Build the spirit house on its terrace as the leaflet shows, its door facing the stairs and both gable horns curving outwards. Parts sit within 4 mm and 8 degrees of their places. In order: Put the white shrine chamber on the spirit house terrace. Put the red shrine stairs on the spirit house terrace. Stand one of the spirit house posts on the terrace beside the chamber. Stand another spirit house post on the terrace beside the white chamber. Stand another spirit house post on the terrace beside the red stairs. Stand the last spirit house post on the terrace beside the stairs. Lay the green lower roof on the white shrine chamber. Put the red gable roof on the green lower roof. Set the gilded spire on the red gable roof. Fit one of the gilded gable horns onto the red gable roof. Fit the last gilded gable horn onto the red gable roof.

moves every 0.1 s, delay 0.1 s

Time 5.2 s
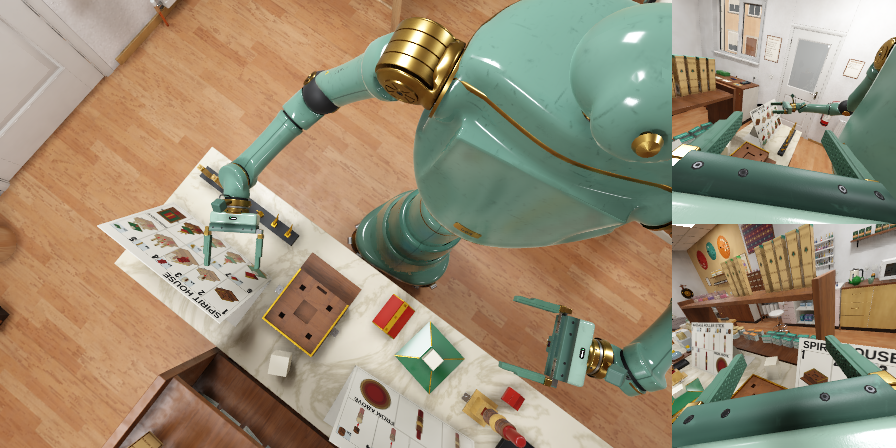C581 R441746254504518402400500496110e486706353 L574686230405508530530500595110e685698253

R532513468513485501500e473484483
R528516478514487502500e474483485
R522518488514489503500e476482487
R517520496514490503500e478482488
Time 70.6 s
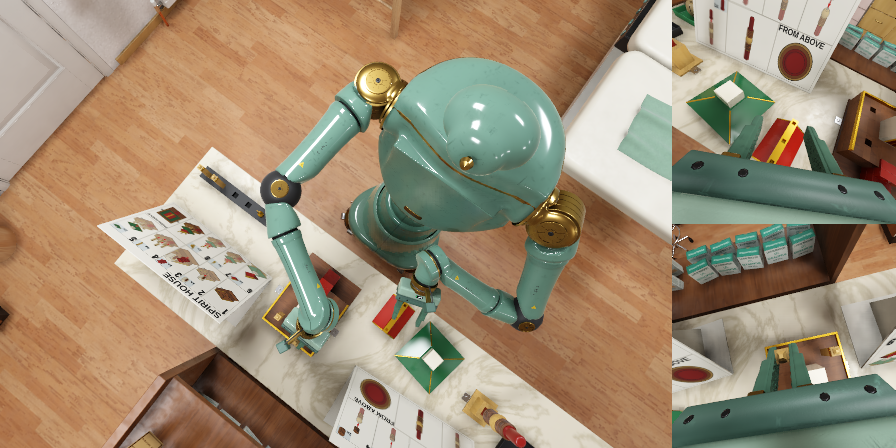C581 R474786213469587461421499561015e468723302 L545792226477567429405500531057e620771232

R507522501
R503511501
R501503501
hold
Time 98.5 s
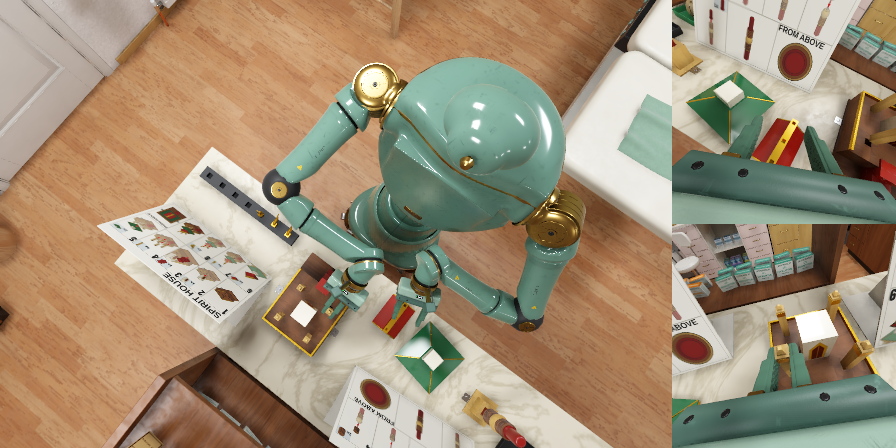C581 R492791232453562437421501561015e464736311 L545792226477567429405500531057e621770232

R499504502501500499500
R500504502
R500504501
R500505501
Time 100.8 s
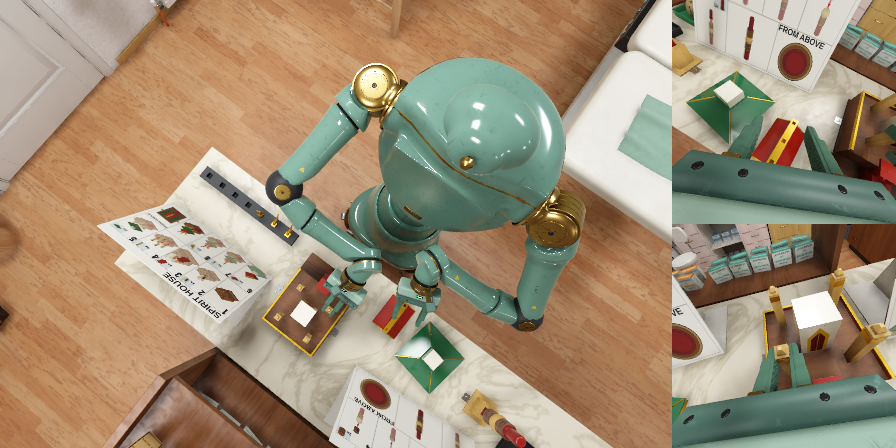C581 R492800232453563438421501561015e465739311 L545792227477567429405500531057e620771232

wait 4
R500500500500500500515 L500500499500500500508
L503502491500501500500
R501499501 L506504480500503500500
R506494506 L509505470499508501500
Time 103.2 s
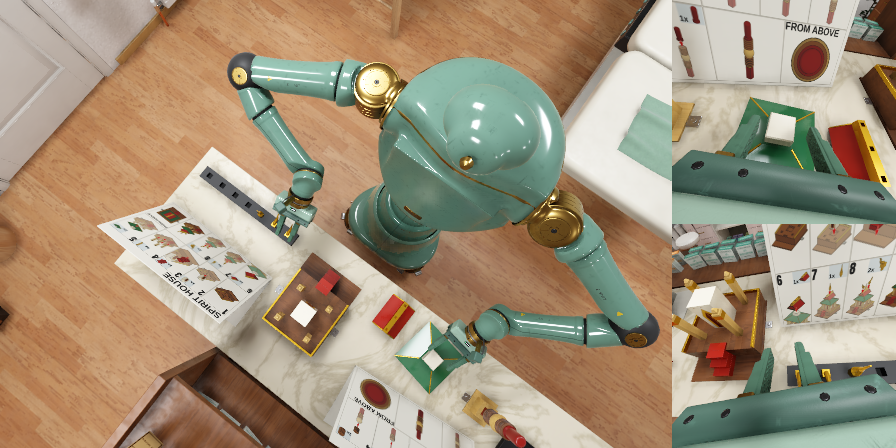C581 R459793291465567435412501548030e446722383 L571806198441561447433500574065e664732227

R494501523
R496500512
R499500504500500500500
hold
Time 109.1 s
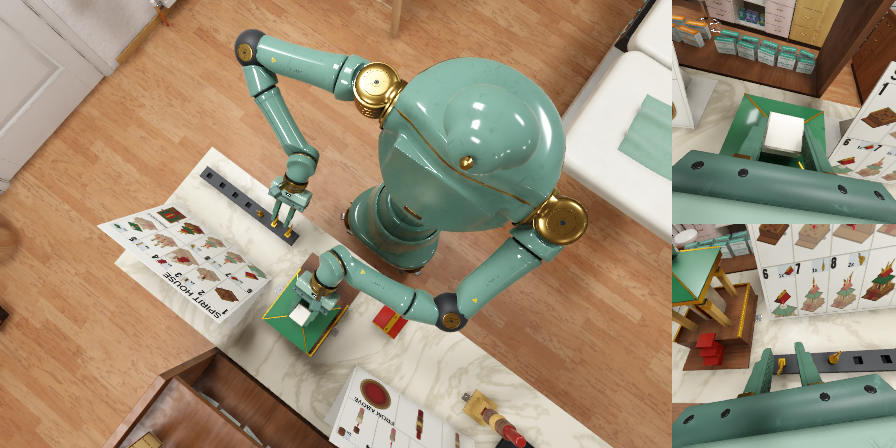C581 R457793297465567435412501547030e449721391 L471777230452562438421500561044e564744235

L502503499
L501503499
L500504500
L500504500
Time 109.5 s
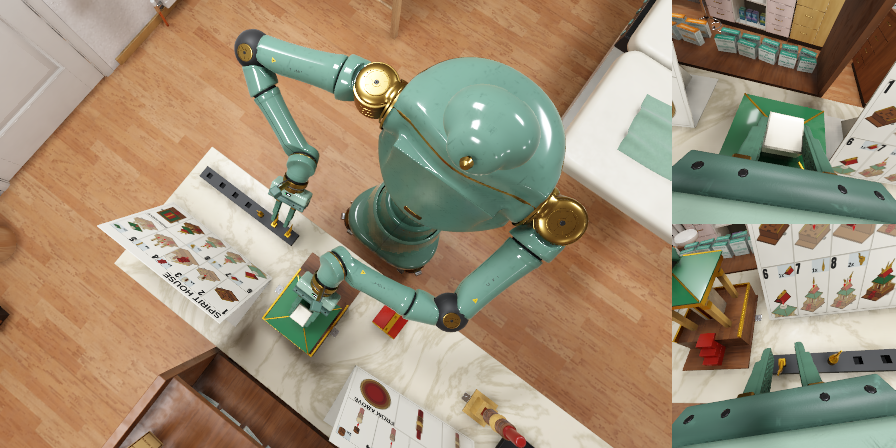C581 R457793297465567435412501547030e449721391 L471779230452562438421500561044e564744235

L501503500
L501503500
L501503501
L500504501
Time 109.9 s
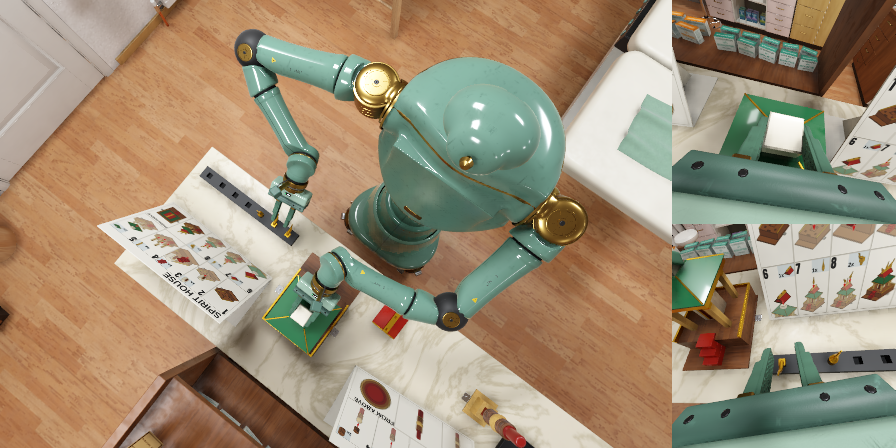C581 R457793297465567435412501547030e449721391 L471781230452562438421500561044e564745235

hold
L501502501
hold
hold
L500499500500500500500
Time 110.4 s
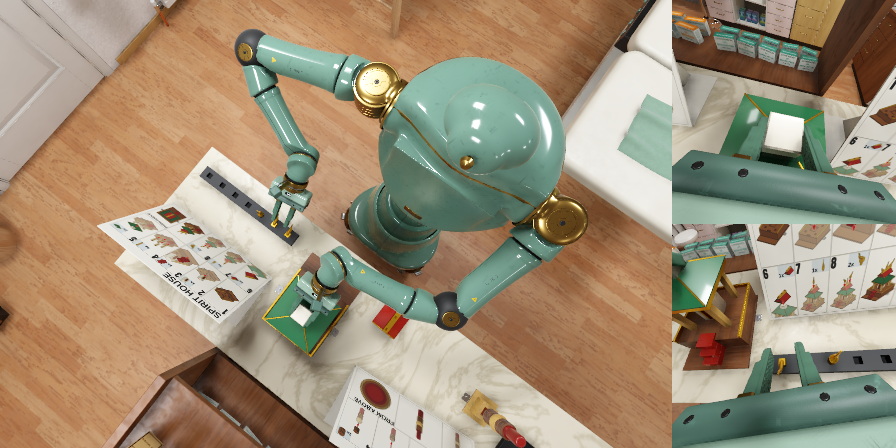C581 R457793297465567435412501547030e449721391 L471781230452561437421500561044e564745236

hold
hold
hold
L501500500500500500514
hold
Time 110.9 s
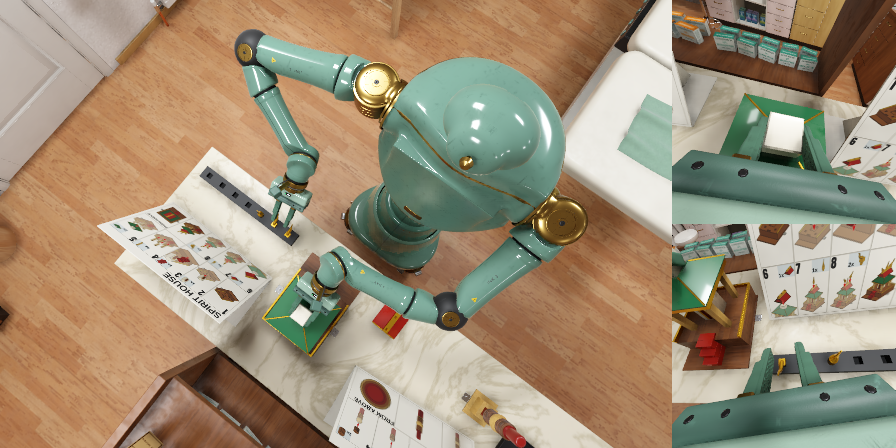C581 R457793297465567435412501547030e449721391 L471781230452561437421500561046e564745236

hold
L502494503
L506487507
L510480508
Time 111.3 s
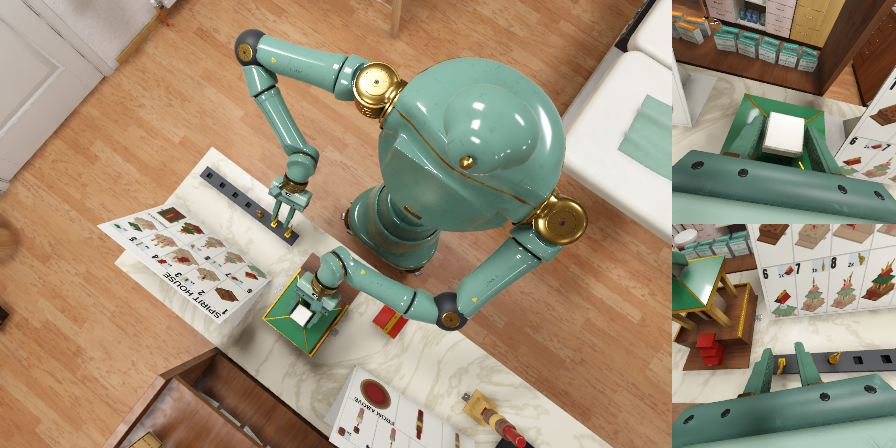C581 R457793297465567435412501547030e449721391 L472779231452561437421500561058e565745235

L513477506
L524482499
L538492491
L548503487501500499500
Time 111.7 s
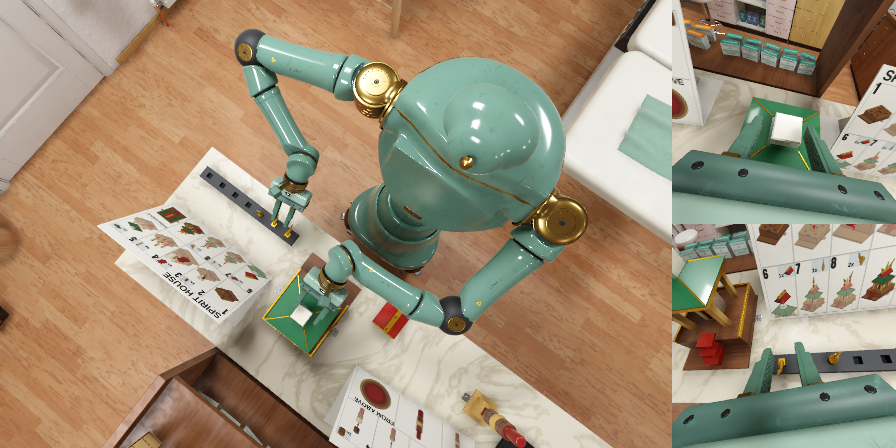C581 R457793297465567435412501547030e449721391 L482771231451561438421500561058e572746229

L551510487501500499480
L551515490
L550518493500500499500
L549521496500501499500
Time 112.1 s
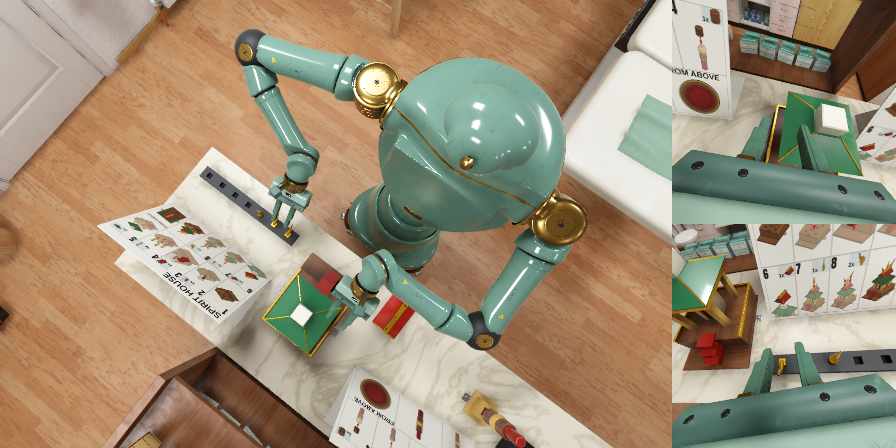C581 R457793297465567435412501547030e449721391 L501776227451562438421500562038e591751221

L549523498
L549525499
L547526501501500499500
L546528504
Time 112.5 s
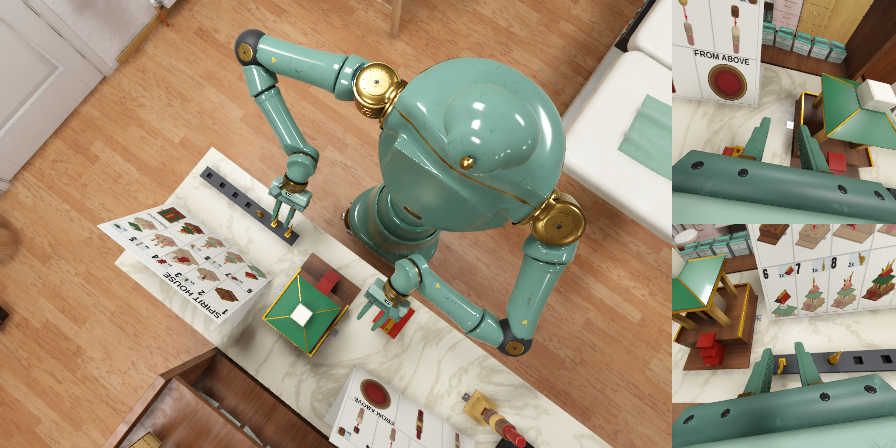C581 R457793297465567435412501547030e449721391 L522786226451562439422500563038e611754219

L544530506e541501501
L539531508
L533532509500501499500
L522529507
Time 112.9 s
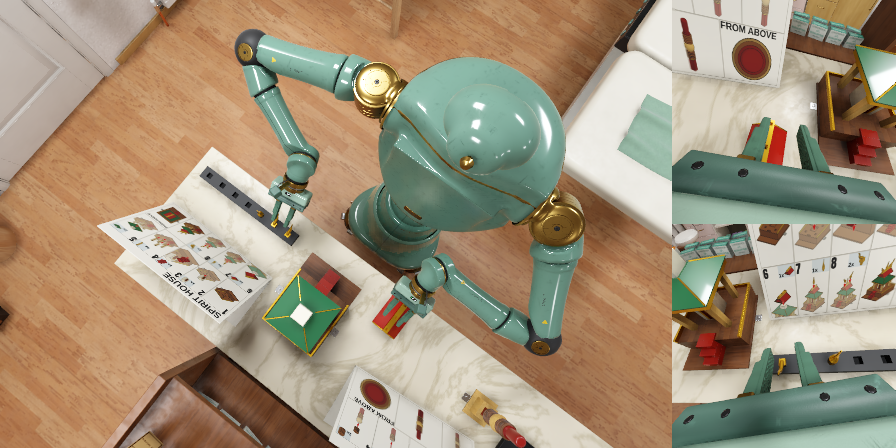C581 R457793297465567435412501547030e449721391 L539799229451563440422500563038e626756220

L510523504
L503513502
L500505501
hold
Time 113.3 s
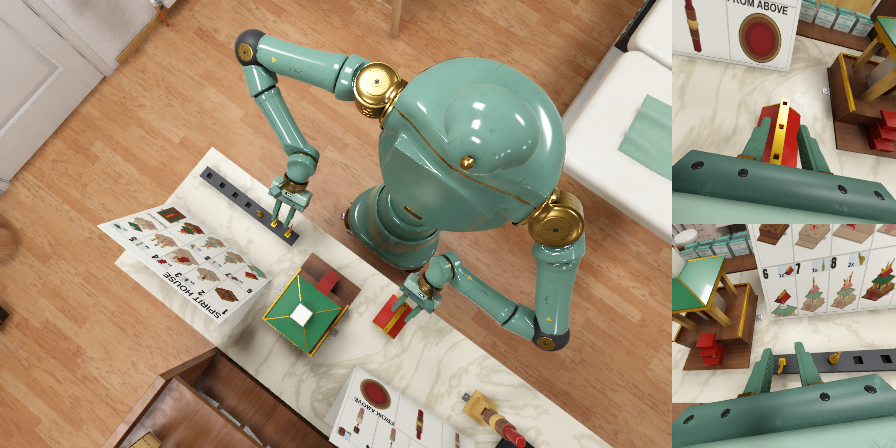C581 R457793297465567435412501547030e449721391 L543807230451563440423500564038e628757222

hold
hold
L498507496
L495515492
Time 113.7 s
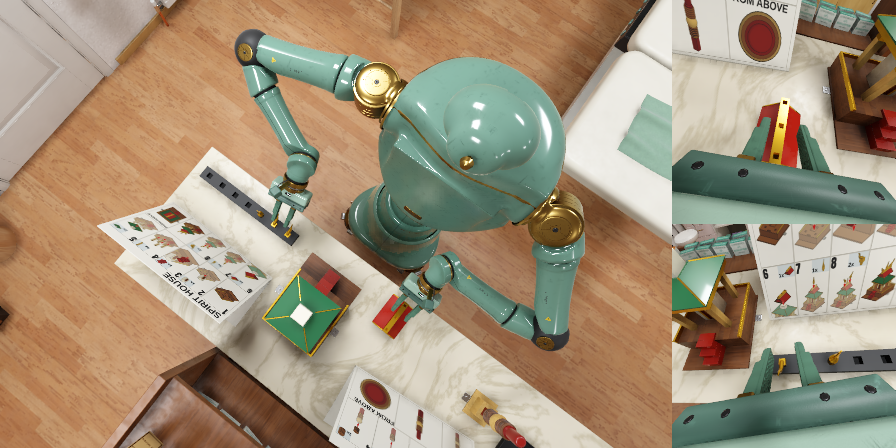C581 R457793297465567435412501547030e449721391 L543808230451563440423500564038e628757222

L494517490
L494516492500500501500
L496513495
L498509497500500500500
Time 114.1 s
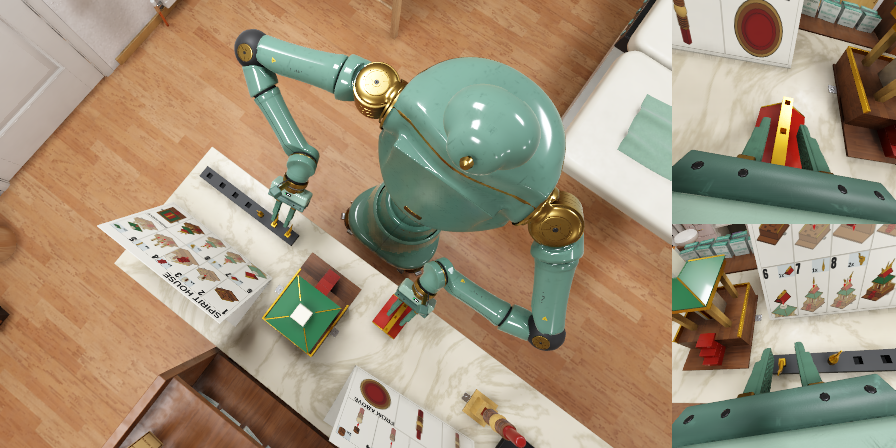C581 R457793297465567435412500547030e449721391 L540815226450563440423500564038e626758222

L499504498
hold
hold
L501500500500500500462
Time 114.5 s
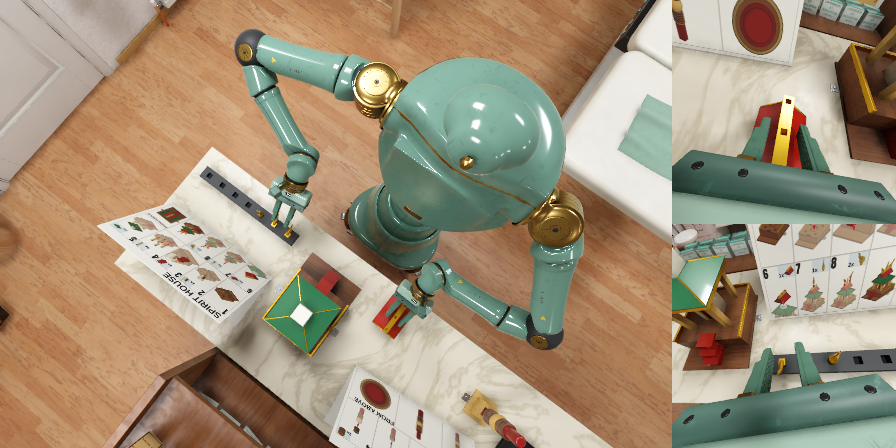C581 R457793297465567435412501547030e448721391 L540816226451563440423500563038e626758222

hold
hold
hold
L500500501
hold
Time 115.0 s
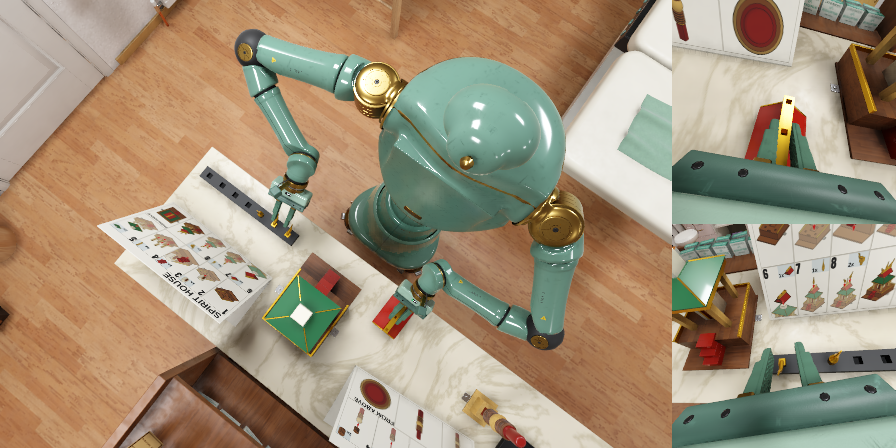C581 R457793297465567435412500547030e449721391 L540816226451563440423500563015e626758222

hold
L500492500
L498482500
L493471500e495492494
L488463501e490492493
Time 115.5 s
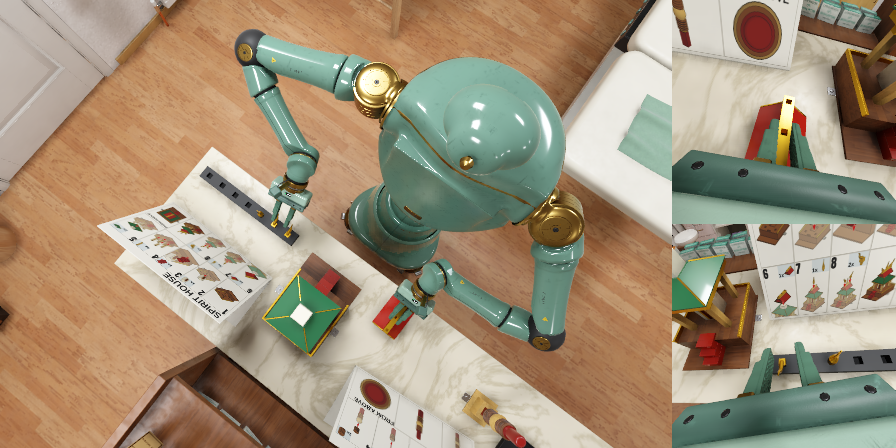C581 R457793297465567435412500547030e449721391 L539809226451563440423500564015e625756221

L480457502e483493494
L475455502500499500500e475495495
L471455502
L469458502
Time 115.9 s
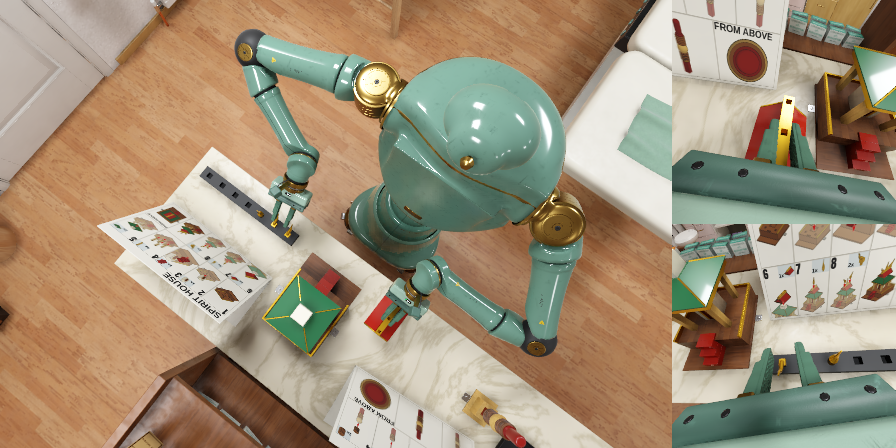C581 R457793297465567435412500547030e448721391 L529791227451564440422500563015e616754219

L466459502
L465461502499499501500
L464462503
L462463503
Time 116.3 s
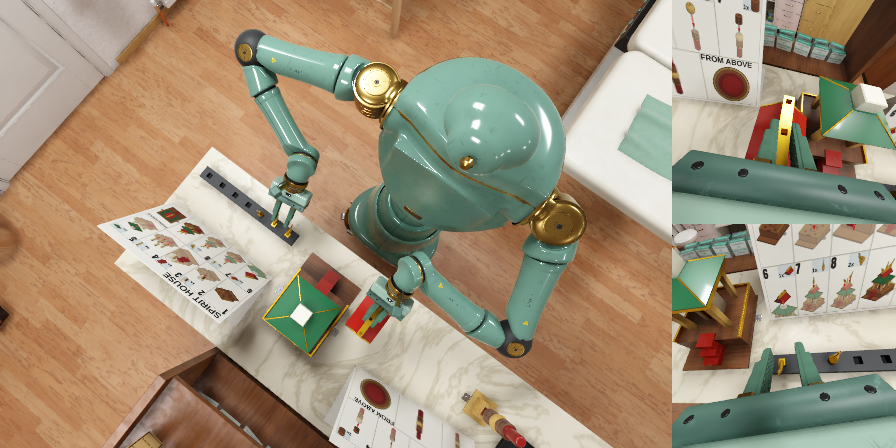C581 R457793297465567435412500547030e448721391 L514774227452563439422500562015e599751219

L460465503
L459467503
L458469503500499500500
L456472503
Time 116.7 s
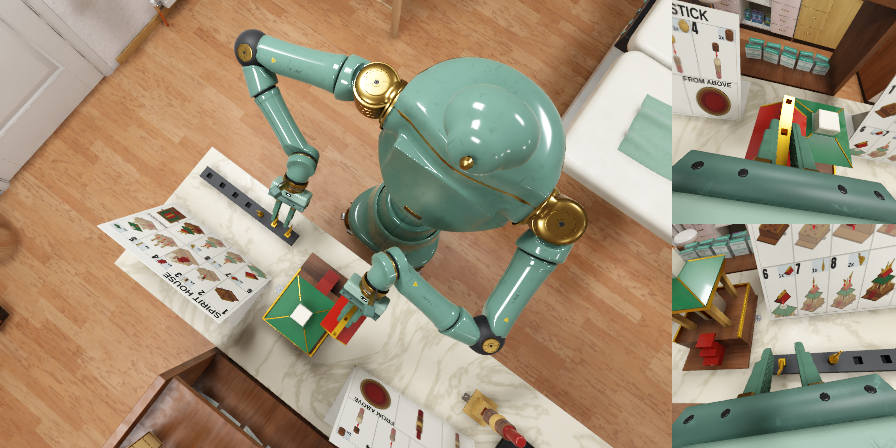C581 R457793297465567435412500547030e448721391 L494759229453564439421500561015e580744223

L453478503
L452485503
L457497503
L466509503499500502500
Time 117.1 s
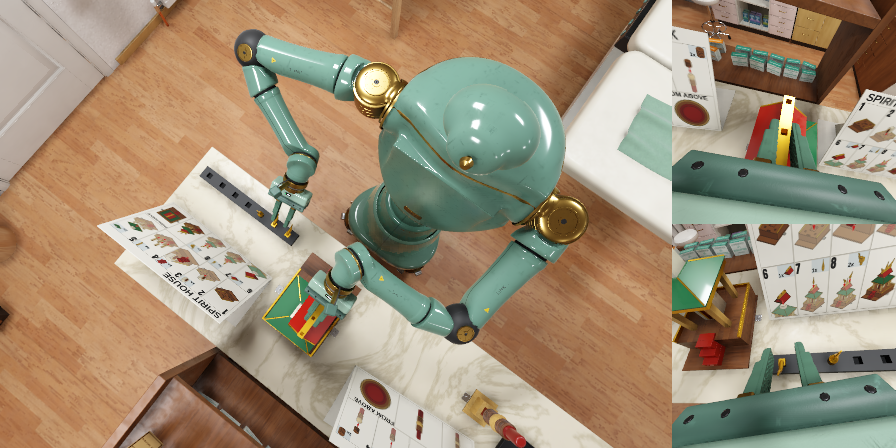C581 R457793297465567435412500547030e448721391 L476755230454564439421501561015e564737231

L480516501
L493516500
L500510500
L501504499
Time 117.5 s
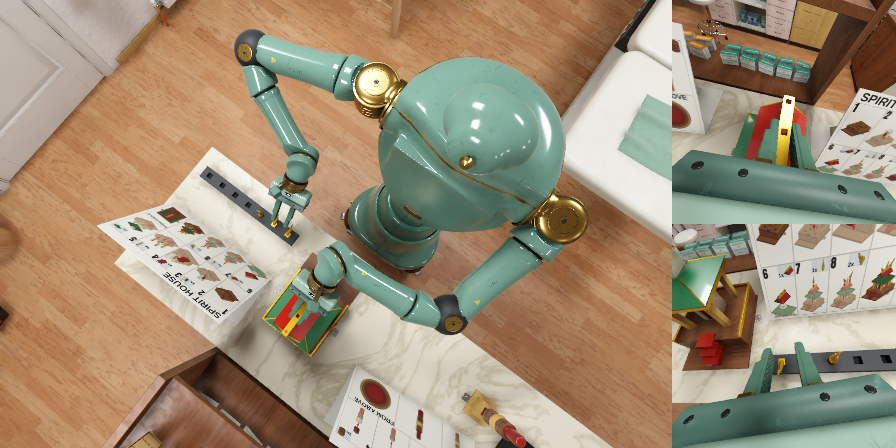C581 R457793297465567435412500547030e448721391 L471760231453563438421500561015e562738234

hold
hold
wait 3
L501500501
L502502500
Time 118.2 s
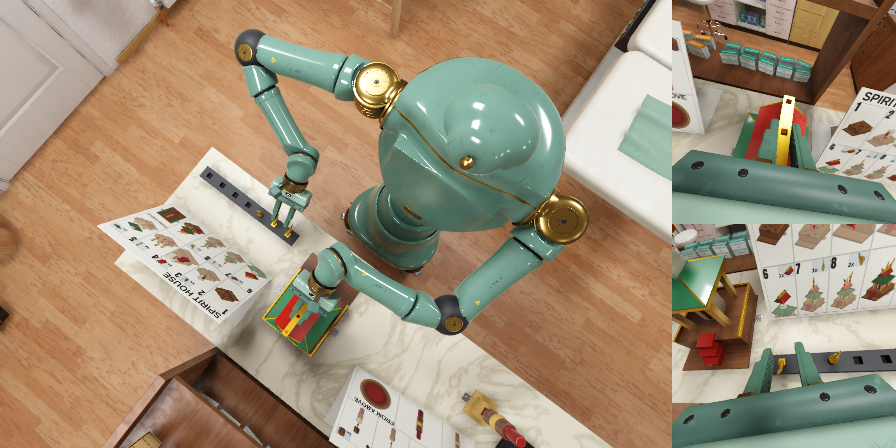C581 R457793297465567435412501547030e448721391 L471761231453563438421500561015e562738234

L502504500
L502504500501500500500
L502504500
L501504500
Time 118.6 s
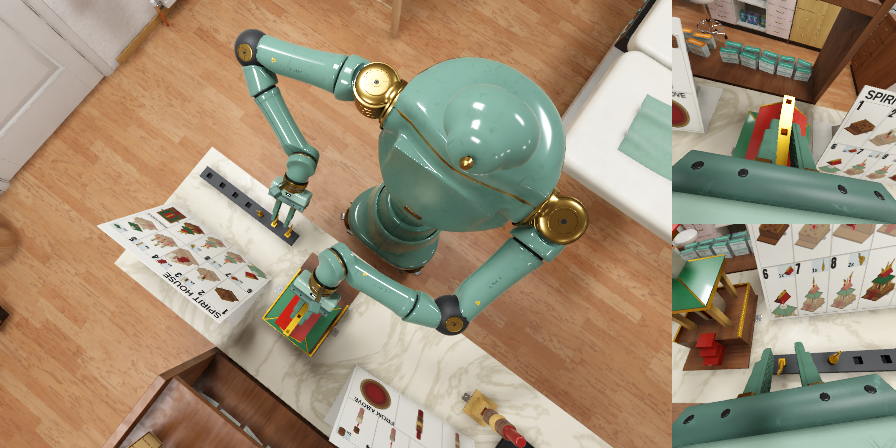C581 R457793297465567435412501547030e448721391 L471763230453563439421500561015e563739234

L500504500
L500504500
L501504501
L501503500
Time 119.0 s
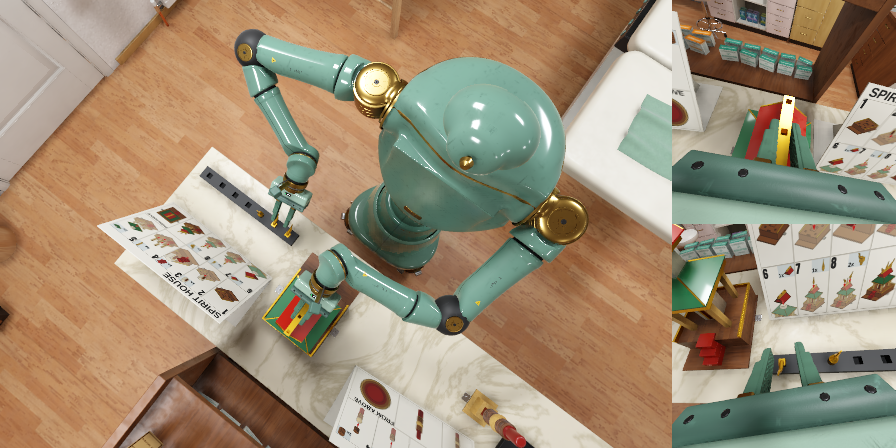C581 R457793297465567435412501547030e448721391 L471765230453563439421500561015e563740234

L500503500
L500504500
L501503501
hold
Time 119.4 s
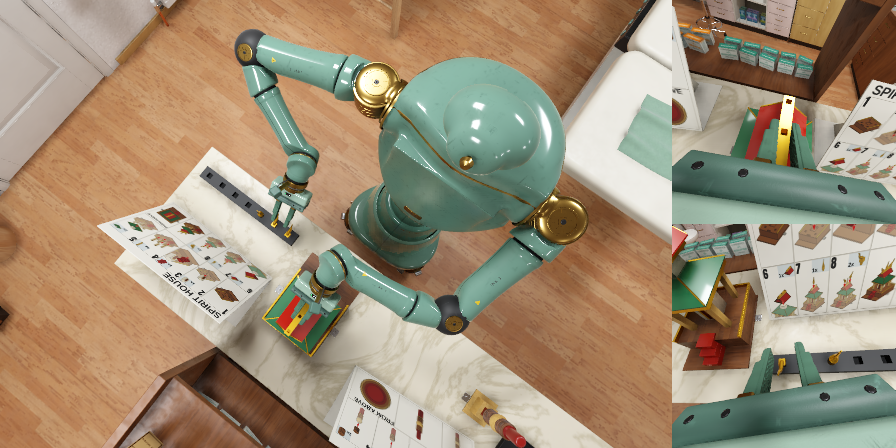C581 R457793297465567435412501547030e449721391 L471766230453563438421500561015e563740234

hold
hold
L500499500500500500500
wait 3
R495503507500501500506 L501499500500500500514
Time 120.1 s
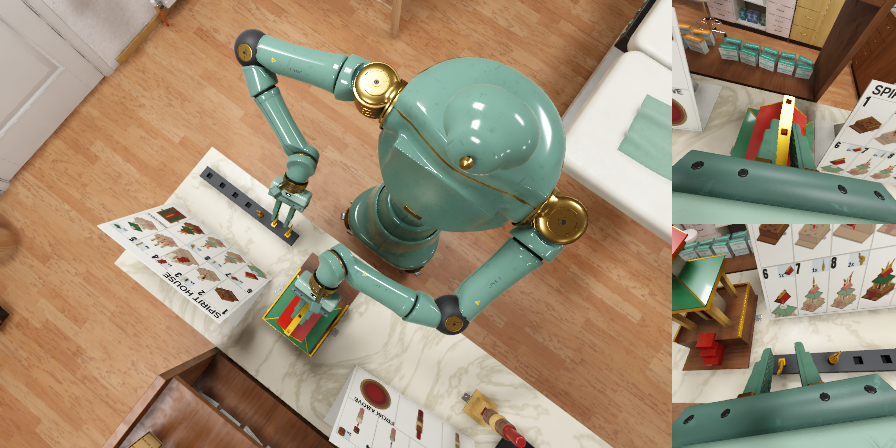C581 R457793297465567435412501547030e449721391 L471766230453563438421500561015e563740234

R489507516499502501500 L501498501
R483511525498505501500 L504492505
R479512531497508502500 L507484507
R477514530497509502500 L515482502500499500500
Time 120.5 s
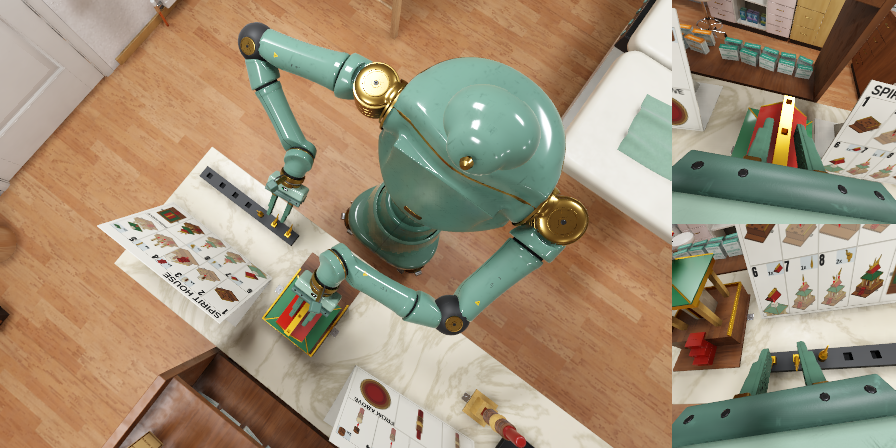C581 R451797305461566436415500552036e453721399 L472764231452563438421500561029e563740233

R477516523498508502500 L523485494500498500500
R482516511499506501500 L535497485501496499500
R488513502499503501500 L545509481501494499500
R495508499 L551518482501492499500
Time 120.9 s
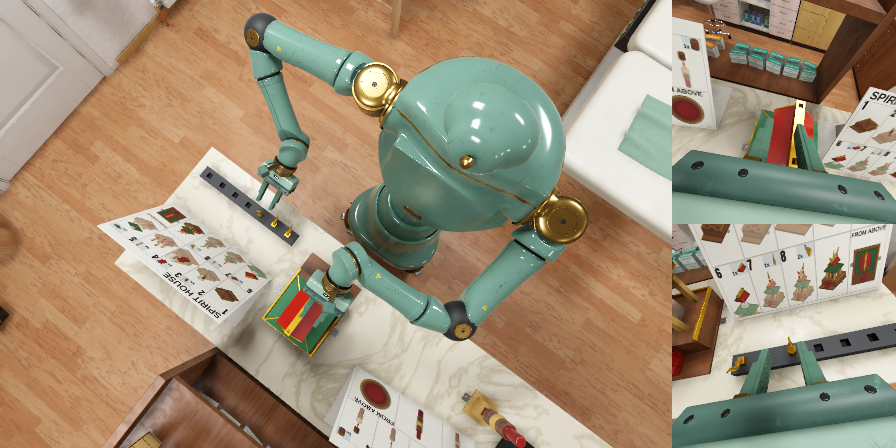C581 R442803313453563438420500560036e453722400 L484760228455564437418500558029e573743227

L552523485501492499500
L552526490501492498500
L551527493501491498500
L551529496501491499500
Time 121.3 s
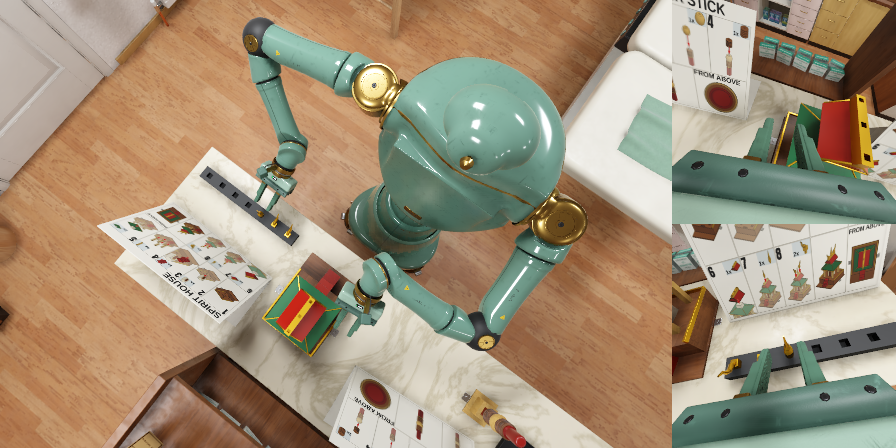C581 R442805313453563438421500561036e453722399 L506769222463565434413500549029e589752223

L551530499501491499500
R500499500 L551530503501491498500
L550528506501492498500
L547527508501493499500
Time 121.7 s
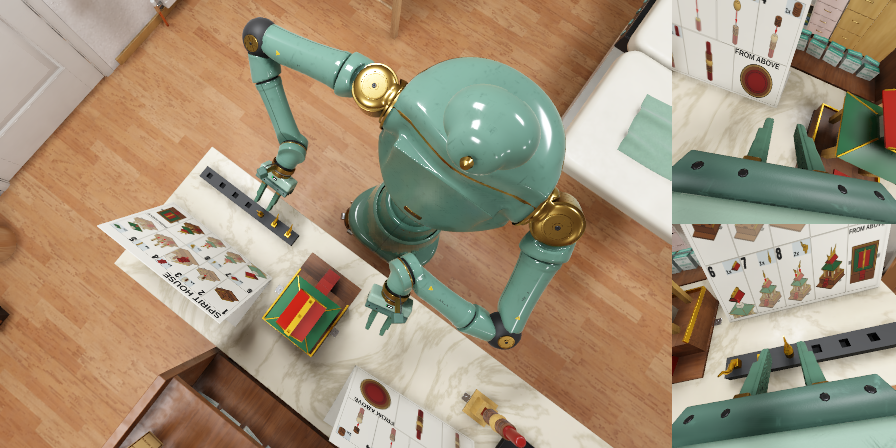C581 R442805313453563438421500561036e453722399 L527782222471566431407500538029e606761224

L544525510501494499500
L534519509500496499500
L523512507500498499500
R500500500 L512506504
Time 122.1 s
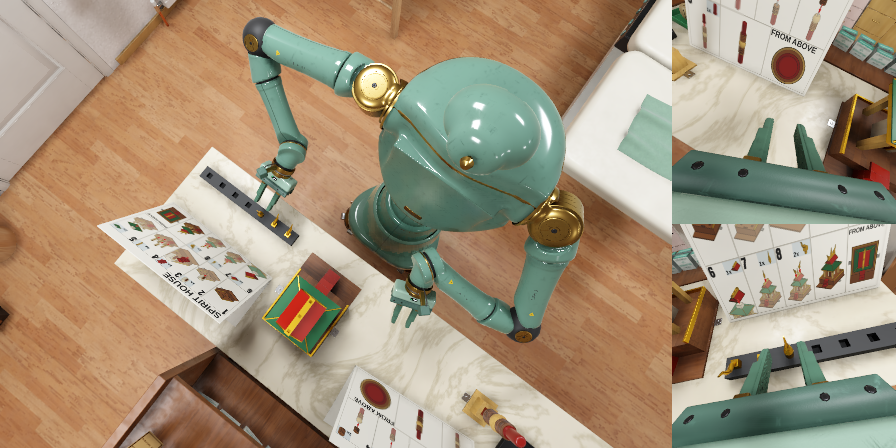C581 R442804313453563438421500561036e453722399 L543790226476567430405500532029e618765226

hold
L501501500
hold
R500501500
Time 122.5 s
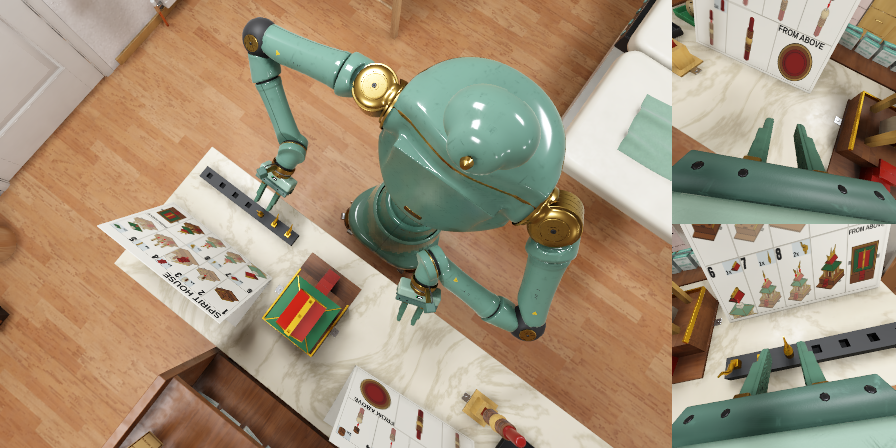C581 R442805313453563438421500561036e453722399 L545791226477567430405500531029e619765227

R498508497
R495516494500500499500
R492524491
R492528490500500499500
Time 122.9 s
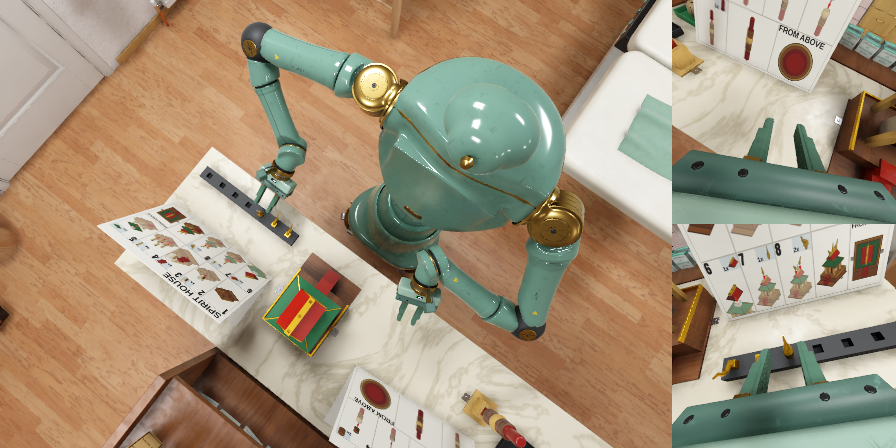C581 R440810311453563438421501561036e450725393 L545791226477567430405500531029e618765227

R493525491
R494519492
R496512494
R498508497
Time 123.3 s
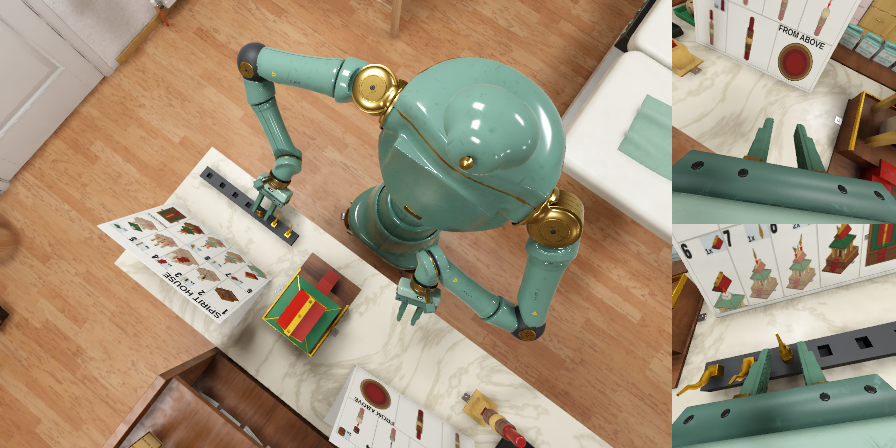C581 R437820307454564438421501561036e448730385 L545791226477567430405500531029e618765227

R499504499
hold
hold
R500500500500500500464
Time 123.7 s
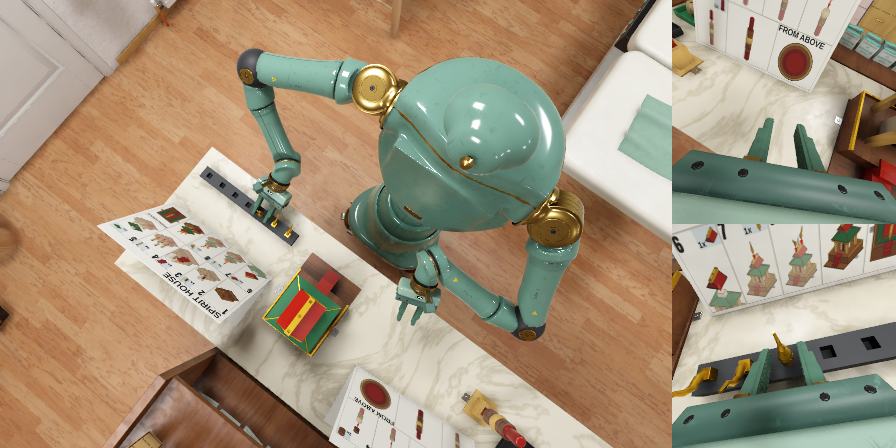C581 R437821306454564438421501561036e448730385 L545791226477567430405500531029e618765227

hold
hold
hold
hold
hold
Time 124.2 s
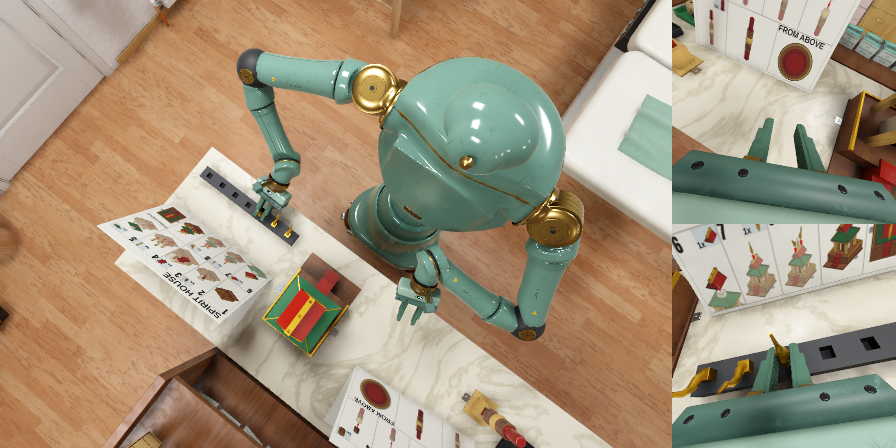C581 R436822306453564438421501561016e448730385 L545791226477567430405500531029e618765227

R501494500
R501488500
R501483500
R501481499
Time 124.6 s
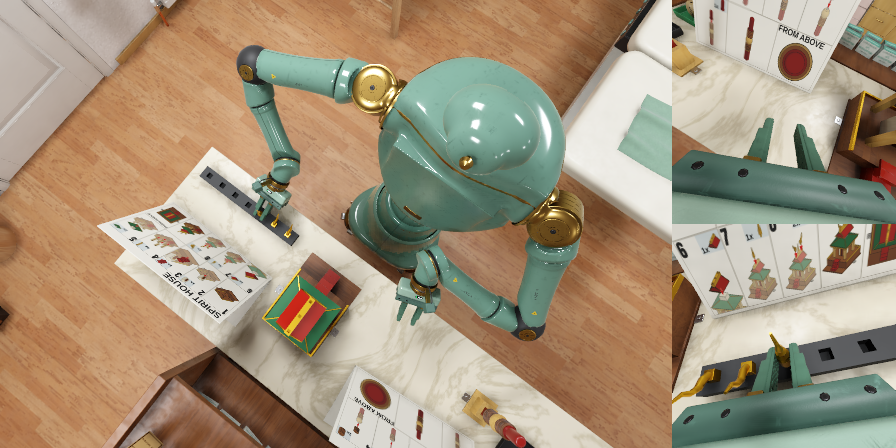C581 R436817306453564439421501561016e448728387 L545791226477567430405500531029e618765227

R503476494
R506470488
R511465479
R514463472
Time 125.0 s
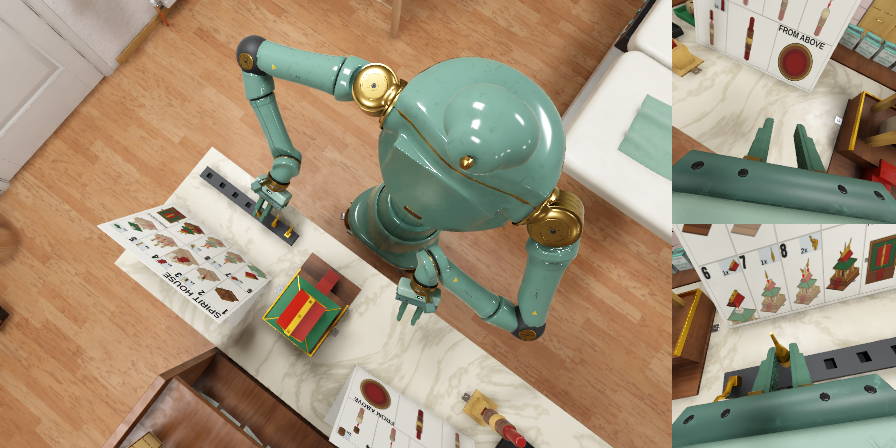C581 R439805301454563438421501561016e448724389 L545791226477567430405500531029e618765227

R516463467
R517463466
R518464465e491492468
R519466464
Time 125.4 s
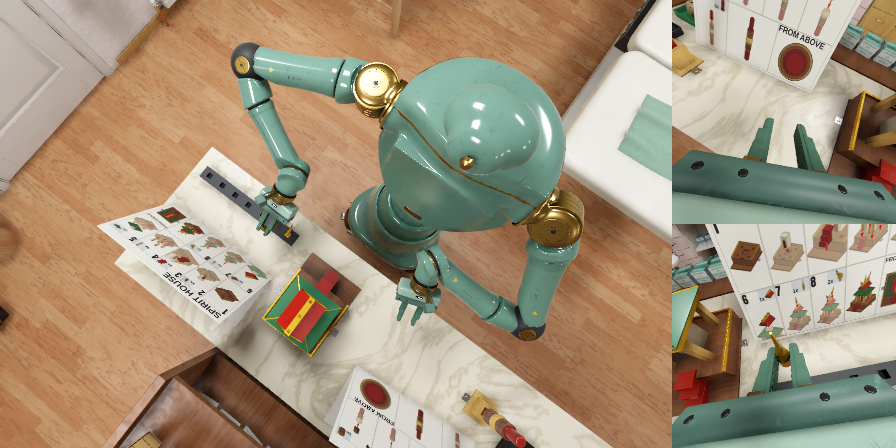C581 R447787285454563438421501561016e445722380 L545791226477567430405500531029e618765227

R519466463
R519467463
R519468463
R519468462
